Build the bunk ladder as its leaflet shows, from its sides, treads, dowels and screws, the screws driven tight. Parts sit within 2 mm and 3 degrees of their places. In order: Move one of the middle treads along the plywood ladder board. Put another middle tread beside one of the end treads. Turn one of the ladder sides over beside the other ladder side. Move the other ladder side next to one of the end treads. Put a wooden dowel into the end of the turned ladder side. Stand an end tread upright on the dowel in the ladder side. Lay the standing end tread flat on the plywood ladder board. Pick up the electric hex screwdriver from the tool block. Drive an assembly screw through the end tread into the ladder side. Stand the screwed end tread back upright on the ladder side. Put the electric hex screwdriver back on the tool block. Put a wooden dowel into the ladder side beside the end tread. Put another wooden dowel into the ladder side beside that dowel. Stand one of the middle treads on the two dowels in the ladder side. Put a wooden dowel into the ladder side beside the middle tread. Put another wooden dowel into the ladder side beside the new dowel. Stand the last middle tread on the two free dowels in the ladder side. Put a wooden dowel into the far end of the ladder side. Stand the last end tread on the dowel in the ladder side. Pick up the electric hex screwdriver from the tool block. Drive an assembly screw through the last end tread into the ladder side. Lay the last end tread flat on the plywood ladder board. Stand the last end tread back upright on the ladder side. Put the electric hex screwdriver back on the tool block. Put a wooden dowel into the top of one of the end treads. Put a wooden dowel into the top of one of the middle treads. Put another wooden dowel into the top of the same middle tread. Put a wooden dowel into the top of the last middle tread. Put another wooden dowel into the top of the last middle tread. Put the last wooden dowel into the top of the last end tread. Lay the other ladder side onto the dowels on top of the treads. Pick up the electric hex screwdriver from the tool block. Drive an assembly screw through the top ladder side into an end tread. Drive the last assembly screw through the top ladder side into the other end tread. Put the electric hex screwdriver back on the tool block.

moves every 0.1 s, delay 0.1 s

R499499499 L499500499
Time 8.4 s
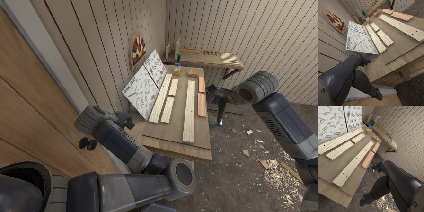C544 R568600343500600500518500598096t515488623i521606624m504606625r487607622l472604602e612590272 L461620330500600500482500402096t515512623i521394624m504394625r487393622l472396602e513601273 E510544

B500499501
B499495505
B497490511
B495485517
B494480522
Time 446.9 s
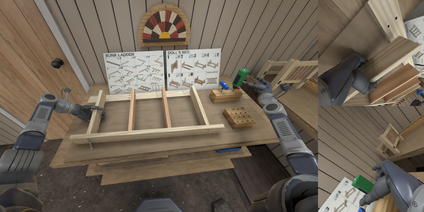C546 R635596394460502592592498540070t515488623i515602625m506544574r490540567l479539560e614604261 L417629363599508510510402481034t515477621i521424624m504431625r488427620l473417608e395597278 E496545

Lt503451478i500530492m500517494l500506501
hold
hold
hold
hold
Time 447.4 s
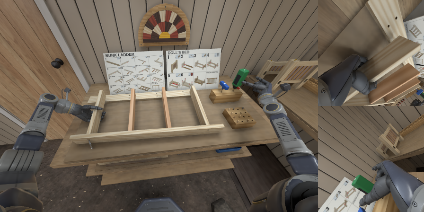C546 R635596394460502592592498540070t515488623i515603625m506544574r490540567l479539560e614604261 L417629363599508510510402481034t515477622i523424624m503432625r488427620l473417608e395597278 E496545

hold
hold
hold
hold
hold
hold
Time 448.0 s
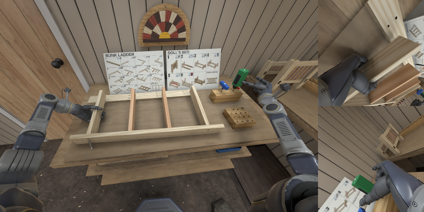C546 R635596394460502592592498540070t515488623i515603625m506544574r490540567l479539560e614604261 L417629363599508510510402481034t515477622i523424624m503432625r488427620l473417608e395597278 E496545

hold
hold
hold
hold
hold
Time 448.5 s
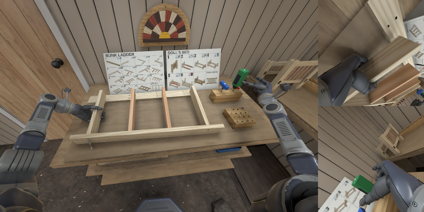C546 R635596394460502592592498540070t515488623i515603625m506544574r490540567l479539560e614604261 L417629363599508510510402481034t515477622i523424624m503432625r488427620l473417608e395597278 E496545

Lt504451478l500505501
hold
hold
hold
hold
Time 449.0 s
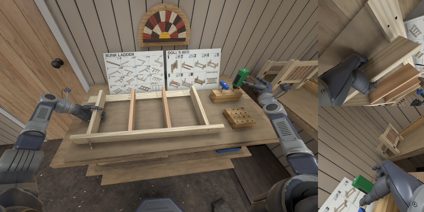C546 R635596394460502592592498540070t515488623i515603625m506544574r490540567l479539560e614604261 L417629363599508510510402481034t515477622i523424624m503432625r488427620l473417609e395597278 E496545

hold
hold
hold
hold
hold
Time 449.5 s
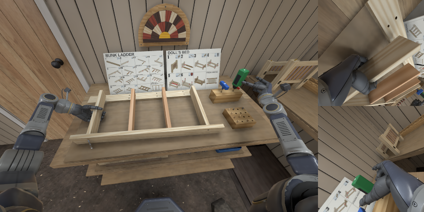C546 R635596394460502592592498540070t515488623i515603624m506544574r490540567l479539560e614604261 L417629363599508510510402481034t515477622i523424624m503432625r488427620l473417609e395597278 E496545

hold
hold
hold
hold
hold
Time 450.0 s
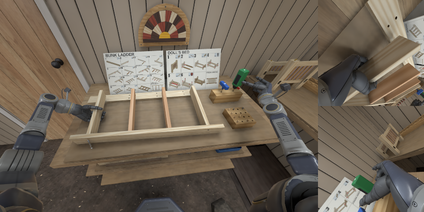C546 R635596394460502592592498540070t515488623i515604624m506544574r490540567l479539560e614604261 L417629363599508510510402481034t515477622i523424624m503432625r488427620l473417609e395597278 E496545

R495497495501499497500t500504501i500498501e491513501
R488495490502497494500t500515501i500490501
R477493484502496491500t500516501i500488501
R468490479503495487500t500513500i500488500
R461489478504495484500t500512500i500490500
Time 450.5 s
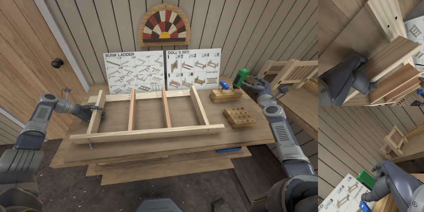C546 R626593389456505589588484545048t516504624i515591626m506544574r490540567l479539560e610611256 L417629363599508510510402481034t515477622i523424624m503432625r488427620l473417609e395597278 E496545

R457490480505495483500t499514500i500489500e481524487
R454490482505496483500t500514500i500488500e472529493
R454491483505496483500t500511500i500489500e471527494
R453491484505496482500t500509500i500488500e479518492
R453492484505496482500t500508500i500489500e487511491 Lt505451478i497530492l501505500
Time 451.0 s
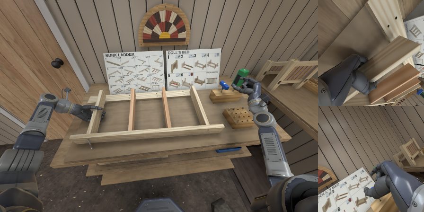C546 R599589379452514587572450548021t515522624i515572626m506544574r490540567l479539560e598624250 L417629363599508510510402481034t515477622i523424624m503432625r488427620l473417609e395597278 E496545

R453493484505496483500t500504499i500492499m500500499r500501499l500500499e492507490
R452493484505496483500t502525492i503474491m500500497r500500497l500500498e496504490
R452494484505496483500t500502499i500495499m500499500r500500499l500500499e497502491 Li500531492l501505501
R452495484505495483500t502518495i503482494m500500499r500500498l500501499e497502493
R452495484505495483500t499489504i498513505m500500502r500500501l500500501e497502495
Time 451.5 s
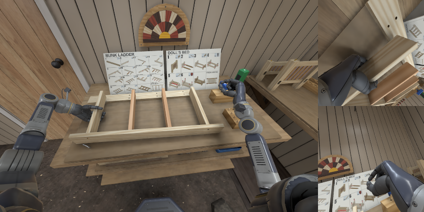C546 R576587371452521585551428547000t516536622i516556622m506543573r490540565l479539559e594628245 L417629363599508510510402481034t517476622i521423624m503432625r488428620l473418609e395597278 E496545

R452496484505495484500i498510503e497502497
R452497484505495484500
R452498483505494483500
R451498483505493483500i500502500
R452499483505493484500 Lt501452478i499532492l501504500
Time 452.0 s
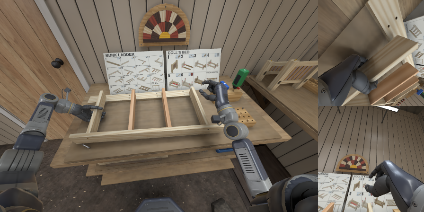C546 R549586363452529583521412543012t515527625i515565625m506544575r490540566l478539560e590630243 L417629363599508510510402481034t518476622i521423624m503432625r488428620l473418609e395597278 E496545

R452501482506493484500
R452501481506493484500
R452502481506493484500
R452503481506493484500 Lm502517493
R452504480507493485500
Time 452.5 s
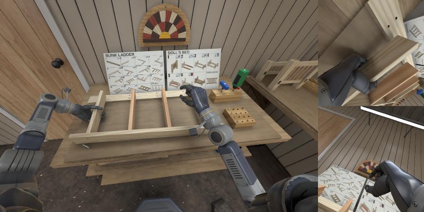C546 R523588354451535580488406533013t515527625i515566625m506544575r490540566l478539560e586632245 L417629363599508510510402481034t517476622i521423624m503432625r488428620l473418608e395597278 E496545

R452506479507492485500
R453507479507492485500
R454508478507492485500
R454509478508493485500
R454510478508493485500
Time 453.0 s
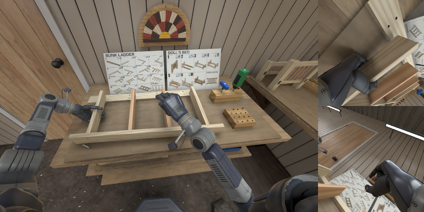C546 R496592343451538579457411517013t515527625i515566625m506544575r490540566l478539560e579635250 L417629363599508510510402481034t517476622i521423624m504432624r488428620l473418608e395597278 E496545

R455511477508493485500
R457513477509493485500
R457515477509493486500
R457516476509494486500
R458517475510494486500
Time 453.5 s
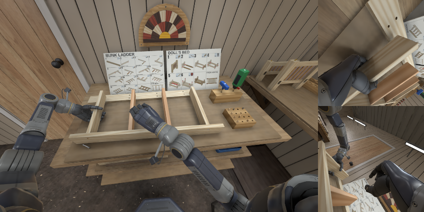C546 R472600331453539579433426497013t515527625i515566625m506544575r490540566l478539560e569637253 L417629363599508510510402481034t517476622i521423624m504432624r488428620l473418608e395597278 E496545

R458518475510494486500 Lt500451478m501516495
R459521475510496485500
R459522474510496485500
R460524473511497486500
R461525474511497486500
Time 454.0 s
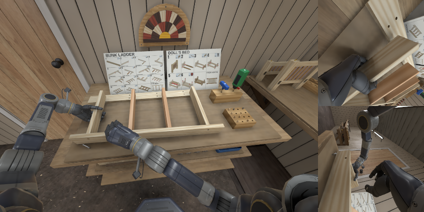C546 R449612319457536583416449479013t515527625i515566625m506544575r490540566l478539560e559638257 L417629363599508510510402481034t516476622i521423624m504432625r488428620l473417608e396597278 E496545

R462527473511498485500
R463527474512500485500
R465529474511501486500
R467529475511501486500
R471528479510502487500
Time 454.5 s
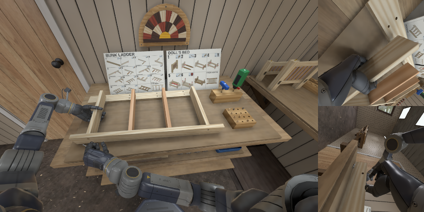C546 R430628306467529590406480472013t515527625i515566625m506544575r490540566l478539560e547636266 L418629363599508510510402481034t516476622i521423624m504432625r488428620l473417608e396597278 E496545

R475525484509502489500
R482518494506501493500
R489512504503500496500
R494508511
R497506512
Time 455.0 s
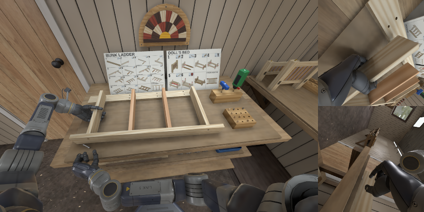C546 R421637306472524593404494473013t515527625i515566625m506544575r490540566l478539560e537632271 L418629364599508510510402481034t516476622i521423624m504432625r488428620l473417608e396597278 E496545

R499504509
R500502505 Ll500505501
R500500502
hold
hold
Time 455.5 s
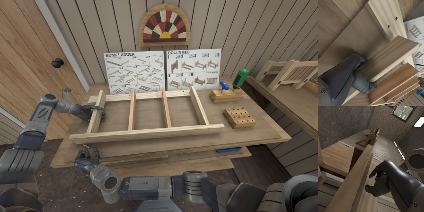C546 R420639309472524593404494473013t515527625i515566625m506544575r490540566l478539560e536632272 L418629363599508510510402481034t515476622i521423624m504432625r488428620l473417609e396597278 E496545

hold
hold
hold
R502499499
R503499499
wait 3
R501496497
R502491496
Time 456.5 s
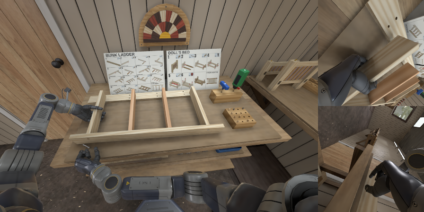C546 R420639309472524593404494473013t515527625i515566625m506544575r490540566l478539560e537632272 L418629363599508510510402481034t515476622i521423624m504432625r488428620l473417609e396597278 E496545

R503485494499499500500
R505482495498498498500
R508483498495495496500
R511487501492492493500
R512490503491489492500e511490524
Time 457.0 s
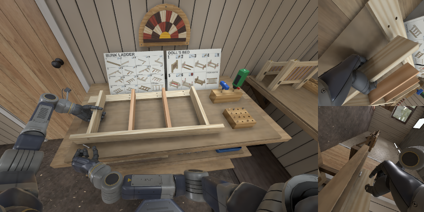C546 R422631307468531590405496468013t515527625i515566625m506544575r490540566l478539560e539631276 L418629364599508510510402481034t515476622i521423624m504432625r488428620l473417609e396597278 E496545

R513491503490488491500
R514492504489489491500
R513493504488489490500
R513492504488489490500
R513491503488489490500
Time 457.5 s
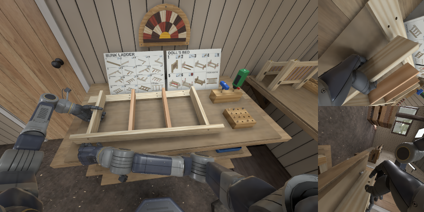C546 R428628309458553574414504449013t515527625i515566625m506544575r490540566l478539560e544621292 L418629363599508510510402481034t515476622i521423624m504432625r488428620l473417609e396597278 E496545

R513490504488490489500
R512490504489490489500
R511489503489490489500
R511488503488490489500
R510487503488490489500
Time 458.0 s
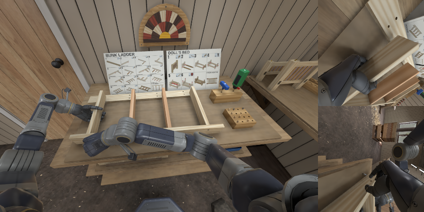C546 R434624311459574553427508432013t515527625i515566625m506544575r490540566l478539560e544608304 L418629363599508510510402481034t515476622i521423624m504432625r488428620l473417609e396597278 E496545

R510487503489490489500
R510487502489491489500
R509486502489491489500
R509486502489490489500
R510487502489490488500
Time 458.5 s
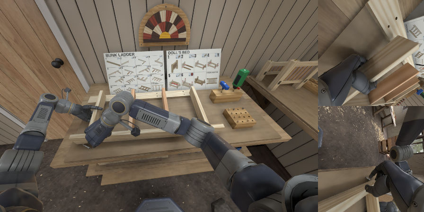C546 R440618313469591529442506419013t515527625i515566625m506544575r490540566l478539560e537595310 L418629363599508510510402481034t515476622i521423624m504432625r488428620l473417609e396597277 E496545

R511488501489491488500
R511490501490492490500
R509492500493494493500
R506495499496496495500
hold
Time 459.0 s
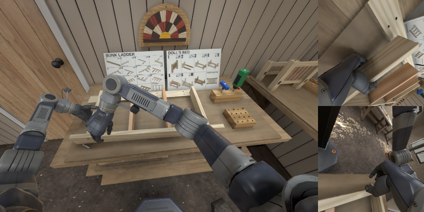C546 R445613313483598508457500410013t515527625i515566625m506544575r490540566l478539560e529587311 L418629363599508510510402481034t515476622i521423624m504432625r488428620l473417609e396597277 E496545

R502499499
hold
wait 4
Rt500496501i499506502
Rt500484502i499519502
Rt500471501i500531500
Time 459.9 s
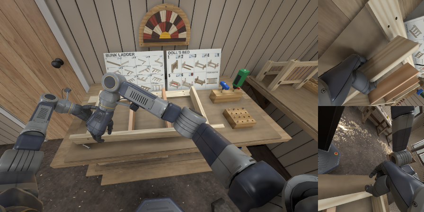C546 R445613313484598508457500410021t515523626i514573627m506544575r490540566l478539560e529587311 L418629363599508510510402481034t515476622i521423624m504432625r488428620l473417609e396597277 E496545

Rt500466498i501532497
Rt500475496i501522496
hold
hold
hold
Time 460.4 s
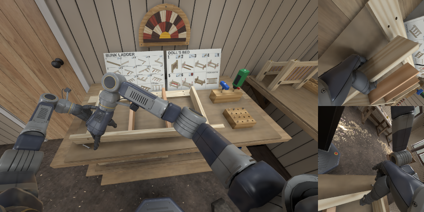C546 R445613313484598508457500410071t515488623i515604624m506543574r490540566l478539560e529587311 L418629363599508510510402481034t515476622i521423624m504432625r488428620l473417609e396597277 E496545

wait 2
L503497499 B500501500
L504497499 B500503500
L506497498 B500504500
L507498498 B501506500
L509498498 B501508500
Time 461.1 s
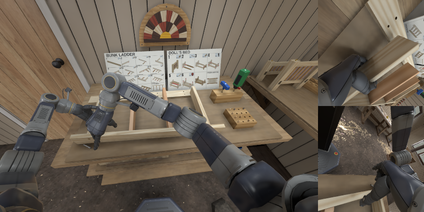C546 R445613313484598508457500410071t515488623i515604624m506543574r490540566l478539560e529587311 L419629363599508510510402481034t515476622i521423624m504432625r488428620l473417609e396598277 E496545

L511497499 B501509500
L512498499 B501510500
L514497498 B501512500
L515497498 B501513500
L515497498 B501514500
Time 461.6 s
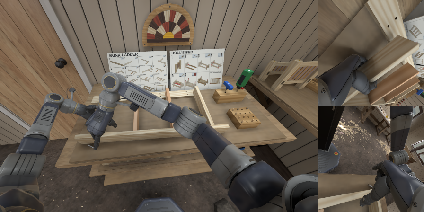C546 R445613313484598508457500410071t515488623i515604624m506543574r490540566l478539560e529587311 L425629363599508510510402481034t515476622i521423624m504432625r488428620l473417609e397601275 E496545

L516497499 B501514500
L517497499 B501515500
L518498498 B501516500
L518497498 B501517499
L516497499t504457480m500513495 B501516500
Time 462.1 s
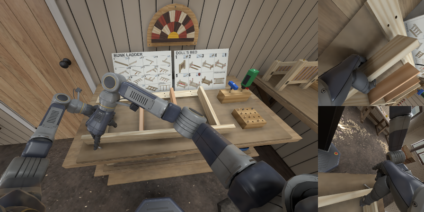C546 R445613313484598508457500410071t515488623i515604624m506543574r490540566l478539560e529587311 L434629363599508510510402481003t513453614i521429623m505442622r488434618l473417609e398605274 E496545

L517498499t504481494i500529492m500510497r499500502l501507501 B501516500
L517498499t504485498e501501500 B501516500
L516497499 B502516500
L515497498t504478490i497528492r500504499 B502515500
L515498499t504473487m500509497 B501514500
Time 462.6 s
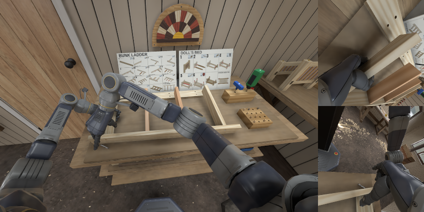C546 R445613313484598508457500410071t515488623i515604624m506543574r490540566l478539560e529587311 L443629363599508509510402481007t515458618i524429623m505442622r488433620l474417609e400607274 E496545

L514498499 B501514500
L513497498t503477490 B501513500
L512497498 B501511500
L510497499 B500510500
L509497499i498529492r500504499l500507500 B501509500
